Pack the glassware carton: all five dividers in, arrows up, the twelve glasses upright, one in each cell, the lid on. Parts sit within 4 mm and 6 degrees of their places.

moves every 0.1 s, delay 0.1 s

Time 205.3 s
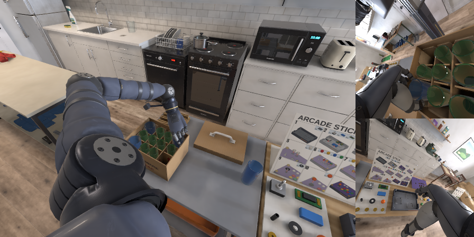C543 R613551242500600500581500559096t515488623i521606624m504606625r487607622l472604602e613537156 L500637366520598505476500597038t515489625i515417625m506455563r490458556l478458551e430560347 E554542

L506465497499497501500m500500506r500501506l501502505
L515461493498494502500m500500506l501503504
L529472487497490503500m500500506l500501504
L540488483496486504500m500501505r500500502l500500503
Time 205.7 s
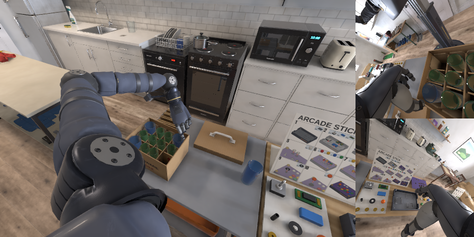C543 R613551242500600500581500559096t515488623i521606624m504606625r487607622l472604602e613537157 L505623364518598505470501595038t515489625i515417625m506456569r490460562l479460555e428557346 E554542

L545497481495484505500r500500502
L545499481495483505500m500500502r500500502
L545500481495483505500r500500502l500500501
L544500480495483504500r500500502
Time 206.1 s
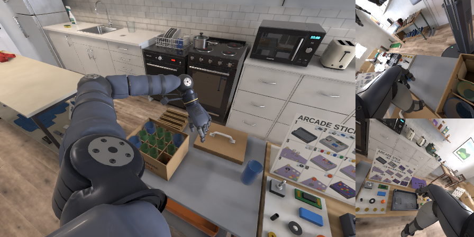C543 R613551242500600500581500559096t515488623i521606624m504606625r487607622l472604602e613537156 L523621356510600501448504585037t515489625i515417625m506457574r490460564l478460558e436562350 E554542

L544499480495483504500
L545499481495483505500l501500501e528510508
L545500481495483505500e531508508
L544500481495483504500l501501501
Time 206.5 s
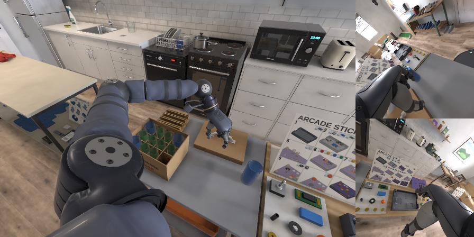C543 R613551242500600500581500559096t515488623i521606624m504606625r487607622l472604602e613537156 L543621347502600495428505569038t515489625i515417625m506456574r490460566l478460559e448568354 E554542

L544500480496483504500
L544500480496483505500
L544500481495483505500
L544500482495483504500
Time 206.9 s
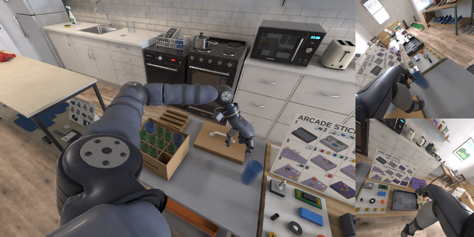C543 R613551242500600500581500559096t515488623i521606624m504606625r487607622l472604602e613537157 L562621338497599488412504548038t515489625i515417625m506456574r490460566l479461560e463571356 E554542

L541504482496484504500
L536509484496486504500e533502498
L523516490498491502500e521504497
L509520496499496501500
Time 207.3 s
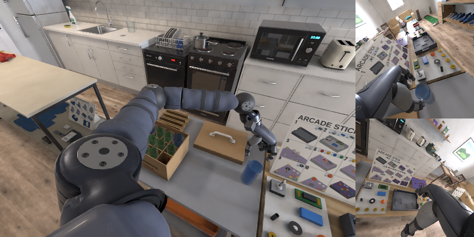C543 R613551242500600500581500559096t515488623i521606624m504606625r487607622l472604602e613537157 L579625331494598480404500527038t515489625i515417625m506456574r490460566l479461560e480574355 E554542

L501516499
L500507500
L500502500
hold
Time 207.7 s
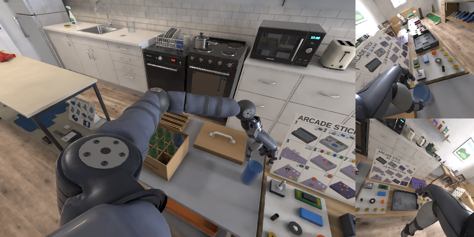C543 R613551242500600500581500559096t515488623i521606624m504606625r487607622l472604602e613538156 L580630330494598479403500526038t515489625i515417625m506456574r490460566l479461560e481576354 E554542

hold
hold
L499500500
hold
hold
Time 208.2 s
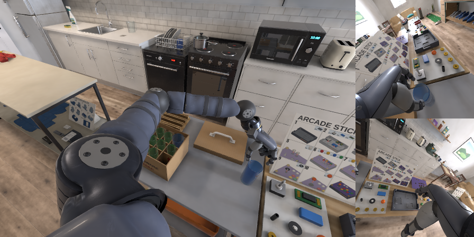C543 R613551242500600500581500559096t515488623i521606624m504606625r487607622l472604602e613538156 L580630331494598480404500526038t515489625i515417625m506456574r490460566l479461560e481577355 E554542

L499500500
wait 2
L500500500
hold
L500504500t500503500i500497500
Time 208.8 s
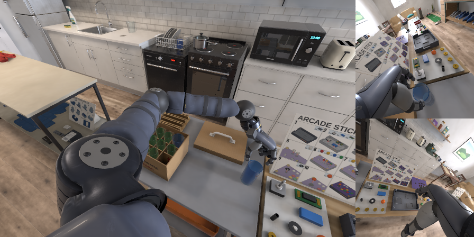C543 R613551242500600500581500559096t515488623i521606624m504606625r487607622l472604602e613538156 L579630331494598480404500526038t515489625i515417625m506456574r490460566l479461560e481577355 E554542

L500512500
L500519500
L500521500
L500517500
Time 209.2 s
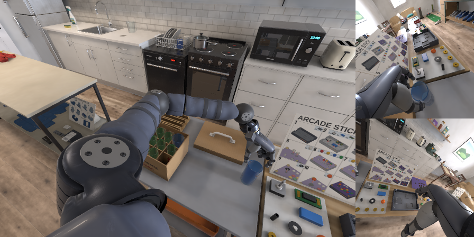C543 R613551242500600500581500559096t515488623i521606624m504606625r487607622l472604602e613538156 L579634331494598480404500526041t515492625i515414625m506456574r490460566l479461560e481579354 E554542

L500509500
hold
L500501500
hold
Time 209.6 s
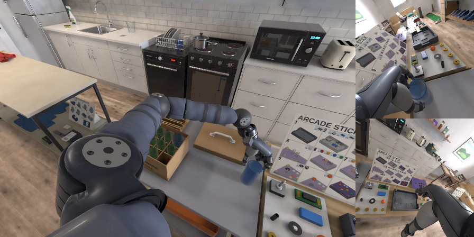C543 R613551242500600500581500559096t515488623i521606624m504606625r487607622l472604602e613538156 L579639331494598480404500526042t515492625i515414625m506456574r490460566l479461560e481581353 E554542

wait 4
L500499500
hold
hold
hold
Lt500495500i500505500
hold
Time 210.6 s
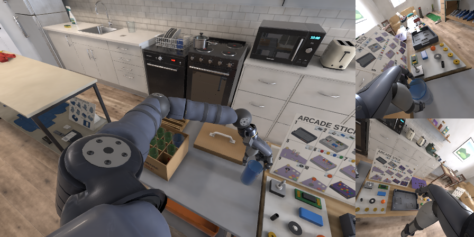C543 R613551242500600500581500559096t515488623i521606624m504606625r487607622l472604602e613538156 L580639331494598480404500526042t515492625i515414625m506456574r490460566l479461560e481581353 E554542

Li500505500
Lt500497500i500505500
Lt500502500i500501500
Lt500495500i501506500l500500499
Lt500488499i501512499m500500497r500500497l500500498
Lt501482498i502517498l501500497
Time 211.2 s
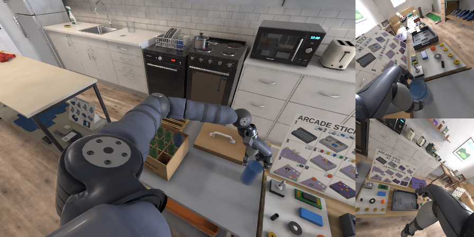C543 R613551242500600500581500559096t515488623i521606624m504606625r487607622l472604602e613538156 L580639331494598480404500526035t515489625i515420626m506456574r490460566l479461559e481581353 E554542

L500494500t501484498m500500497r500500497
L500483500t501482497i502519496m500500497r500500497l501499497
L500468500501499499500m500500497r500500497
L500456499501497500500i501518497m500500497r500500497l500500498e497481506
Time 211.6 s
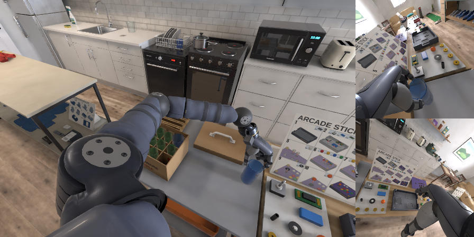C543 R613551242500600500581500559096t515488623i521606624m504606625r487607622l472604602e613538156 L580636331494598480403500526033t515487625i516421626m506456570r490460562l479461556e481580353 E554542

L500449500500496500500m500500497r500500497l500500498e497475507
L499447500499495500500
L494448501500494500500m500500497r500499498l500499498
L486450501500493500500
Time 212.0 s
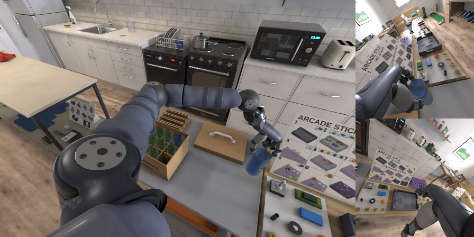C543 R613551242500600500581500559096t515488623i521606624m504606625r487607622l472604602e613537157 L579616331496598480402500521033t515487624i515422625m506456566r490460559l479460553e479570356 E554542

L474458503500492500500
L461469504500492500500m500499498r500499499l500499499
L453481506500493500500
L449492506499494501500
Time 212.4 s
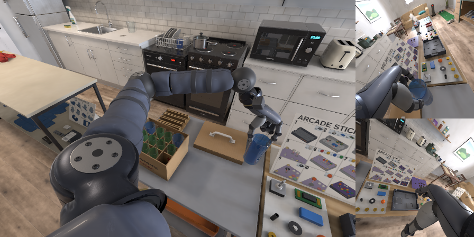C543 R613551242500600500581500559096t515488623i521606624m504606625r487607622l472604602e613537157 L569598332499598480400501509033t515487624i515422625m506456564r490459557l479459552e468563358 E554542

L448498506499494501500r499499499
L448500506499494501500
L447500506500495500500
L447500506500495500500
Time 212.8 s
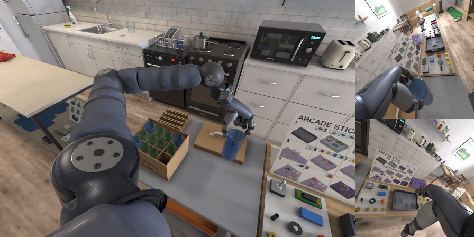C543 R613551242500600500581500559096t515488623i521606624m504606625r487607622l472604602e613537156 L547596334500598479400500499033t515487624i515422625m506455563r490458556l478458551e444559353 E554542

L447500506500494501500
L448500506499494501500
L448500506499494500500e452484459
L448499506500495500500
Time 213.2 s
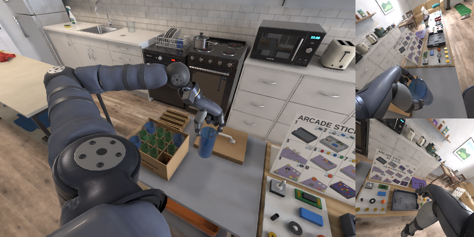C543 R613551242500600500581500559096t515488623i521606624m504606625r487607622l472604602e613537156 L524596337502598480400500490033t515487624i515422625m506455563r490458556l478458551e420551340 E554542

L448499506500495500500
L449500506499494501500
L452499506500494501500
L457500505500495501500
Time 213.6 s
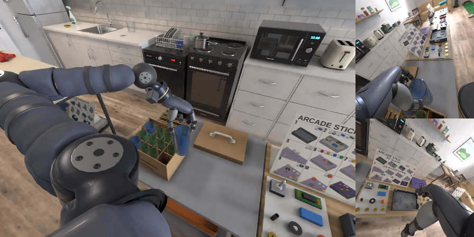C543 R613551242500600500581500559096t515488623i521606624m504606625r487607622l472604602e613537156 L502596340505598480402501482033t515487624i515422625m506455563r490458556l478458551e402546319 E554542

L466504504500497500500
L477511503500498500500
L487515502
L495516501e500503499
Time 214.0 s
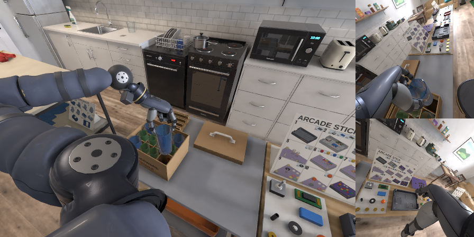C543 R613551242500600500581500559096t515488623i521606624m504606625r487607622l472604602e613537157 L487599342506598480403501476033t515487624i515422625m506455563r490458556l478458551e394545304 E554542

L500512501500500501500e501503503
L501507500
hold
hold
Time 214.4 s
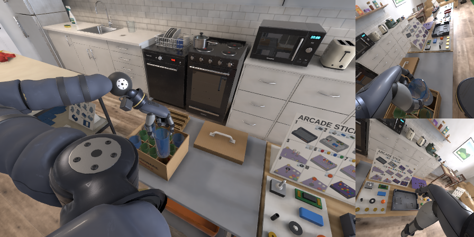C543 R613551242500600500581500559096t515488623i521606624m504606625r487607622l472604602e613537156 L485604342505598480403500476033t515487624i515422625m506455563r490458556l478458551e394545304 E554542

hold
L500509499
L500519498
L500524498
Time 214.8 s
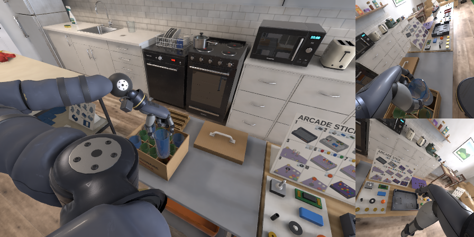C543 R613551242500600500581500559096t515488623i521606624m504606625r487607622l472604602e613537157 L485605342505598480403500476033t515487624i515422625m506455563r490458556l478458551e394545304 E554542

L500526499
L500527500
L500529500
L500531500
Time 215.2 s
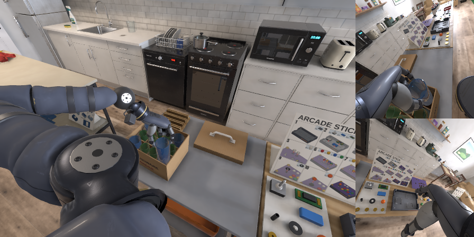C543 R613551242500600500581500559096t515488623i521606624m504606625r487607622l472604602e613537157 L485617341505598480403500476033t515487624i515422625m506455563r490458556l478458551e395546307 E554542

L500532500
L500527500
L499522500e503506508
L499519500e503507507
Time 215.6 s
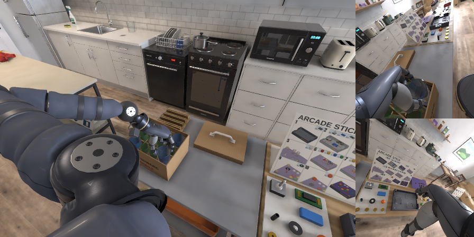C543 R613551242500600500581500559096t515488623i521606624m504606625r487607622l472604602e613537156 L485630341505598480403500476033t515487624i515422625m506455563r490458556l478458551e398547313 E554542

L500516500
L500511499
L500505500
L500501500
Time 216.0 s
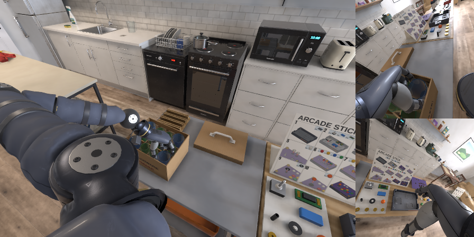C543 R613551242500600500581500559096t515488623i521606624m504606625r487607622l472604602e613537156 L485638341505598480403500476033t515487624i515422625m506455563r490458556l478458551e399550316 E554542

hold
hold
L500501500t501491499i501509499
Lt500501500i500501500
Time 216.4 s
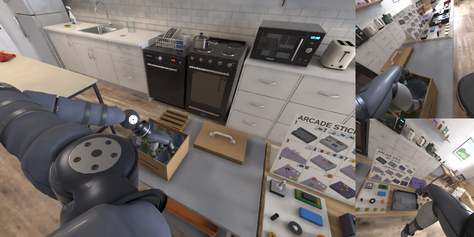C543 R613551242500600500581500559096t515488623i521606624m504606625r487607622l472604602e613537156 L485638341505598480403500476034t515487624i515421625m506455563r490458556l478458551e399550316 E554542

Lt500501500i500498500
L500500499t500502500i500497500
Lt500502500
hold
L500493500i500499500
L500481500
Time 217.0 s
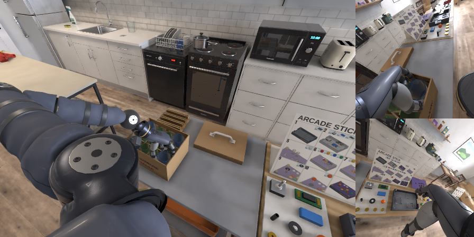C543 R613551242500600500581500559096t515488623i521606624m504606625r487607622l472604602e613537156 L485638341505598480403500476038t515490624i515418625m506455563r490458556l478458551e399550316 E554542

L500473500t500499500i500499500m500501504r500501502l500501502
L500472499m500501506r500501504l500501503
L500479500m500500507l501503504
L500488500m500500506r500501506l501501505
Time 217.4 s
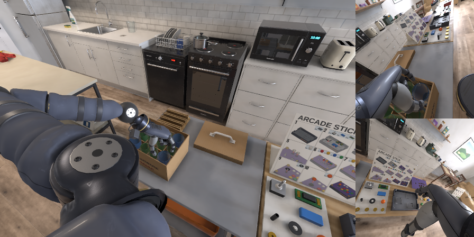C543 R613551242500600500581500559096t515488623i521606624m504606625r487607622l472604602e613537157 L485629341505598481403500476038t515490624i515417625m506456566r490459558l478459553e397548311 E554542

L500495500m500500505
Lr500501504l500500503
Lm500500502r500500502
Lr500500502l500500502
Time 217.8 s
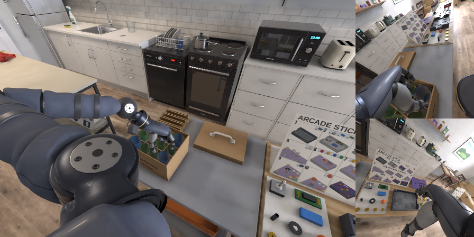C543 R613551242500600500581500559096t515488623i521606624m504606625r487607622l472604602e613537156 L485625341505598480403500476038t515490624i515417625m506456573r490460565l478461558e397547310 E554542

hold
Li501499500m500500501
Lt500505501i502493501m499499512
Lt500513501i505485501m498486535
Lt500519499i506481499m499463546
Lt500517498i506488499m501443536
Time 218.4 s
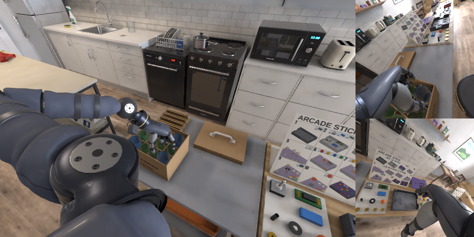C543 R613551242500600500581500559096t515488623i521606624m504606625r487607622l472604602e613537156 L485625341505598480403500476049t515495625i517409626m505455590r490460566l478461560e397547310 E554542

Li504492498m502454515
Lm501473502
hold
hold
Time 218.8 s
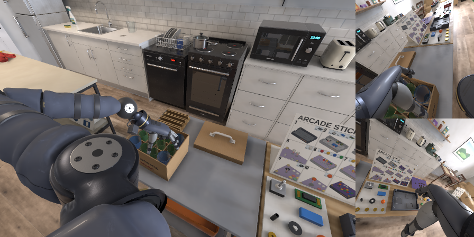C543 R613551242500600500581500559096t515488623i521606624m504606625r487607622l472604602e613537156 L485625341505598480403500476096t515512623i523395624m506398626r490460566l478461560e397547310 E554542

hold
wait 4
L507493504500497500500t500491501i500508501m500504499
L516487509501494501500t500483501i500515501m500511499
L528490516502491502500t500485501i500514501m500512500e514499525
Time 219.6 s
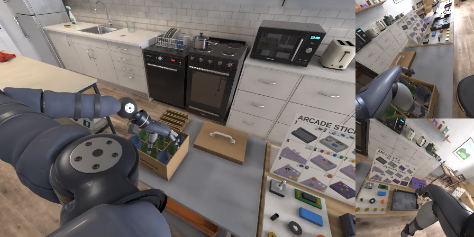C543 R613551242500600500581500559096t515488623i521606624m504606625r487607622l472604602e613537156 L486624342505598480403500474096t515510623i523397625m506395625r490460566l478461560e397547311 E554542

L539496522502488502500t500487500i500512500m500513500
L545499525502486502500t500486500i500512500m500513500
L546500526503484502500t500486500i500511500m500512500
L546499526504484502500t500487500i500512500m500512500
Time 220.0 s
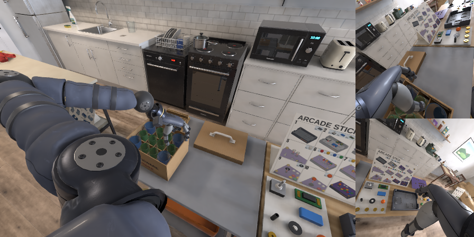C543 R613551242500600500581500559096t515488623i521606624m504606625r487607622l472604602e613537156 L501621351505599484409498459062t515490624i523415626m506412625r490460566l478461560e406547325 E554542

L546499526504484502500t500491500i500511500m500512500
L546499526504484502500t500498500i500505500m500510500
L547499526503484502500t500498500i500503500m500505500
L547499526503484502500i500502500m501500500
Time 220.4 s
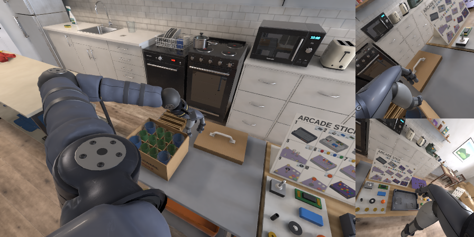C543 R613551242500600500581500559096t515488623i521606624m504606625r487607622l472604602e613537157 L521621362505599489421498439035t515478624i523428626m506427625r490460566l478461560e422554342 E554542

L546500526504485503500t501493499i500505499m500502499r500500498l501500498
L545500526504485503500t500498500i500502500m500501500r500500499l501500500e556510523
L545500526504484503500t500501500i500499500r500500501
L544502526504485502500r500500501l500500501
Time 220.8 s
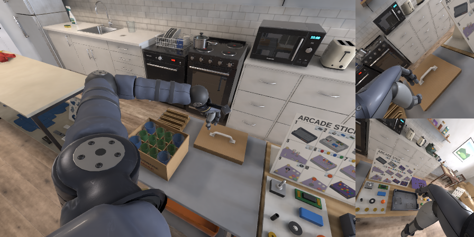C543 R613551242500600500581500559096t515488623i521606624m504606625r487607622l472604602e613537156 L541621373503600494437498422028t515474624i523432625m506430625r490460565l479461559e444560353 E554542

L541509523503486502500
L532520518502489502500
L521528512502493502500
L510529507502496501500
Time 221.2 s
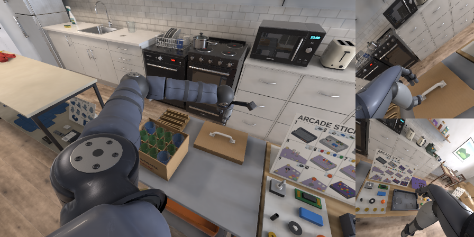C543 R613551242500600500581500559096t515488623i521606624m504606625r487607622l472604602e613537156 L559625383501600498454499411032t515477624i523430625m506430625r490460566l479461560e466565357 E554542

L503525503
L500516501
L499508500
hold
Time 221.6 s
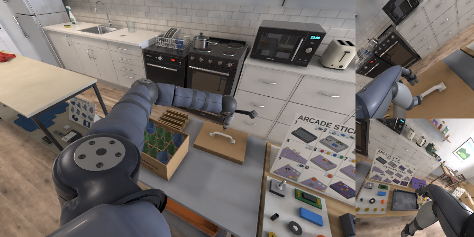C543 R613551242500600500581500559096t515488623i521606624m504606625r487607622l472604602e613537156 L562636385501600500457500410032t515477624i523430625m506430625r490460566l479461560e472570357 E554542

hold
hold
L500509500
L500518499e504505499
